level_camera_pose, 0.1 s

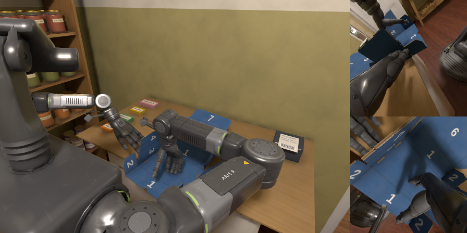R -44 558 559, -27 86 -44, 45 52 73, 96, tips 15 -12 123, 21 101 126, 5 106 125, -12 107 122, -28 103 103. L -226 567 720, 1 100 -1, -86 1 52, 31, tips 55 -104 74, 27 -143 97, 4 -156 98, -18 -142 101, -40 -123 85. Base. Camera 1469, 0 49 87, 100 -1 0
R489640390473586456545552573096t500500500i500500500m500500500r500500500l500500500 L443642430501600499414501552031t500500500i500500500m500500500r500500500l500500500 B500500500

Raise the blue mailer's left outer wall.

R488643388470582451543558570096i500505498m499513499l500501500 L438646433511599493415513551030i500499500m500501502r500497496
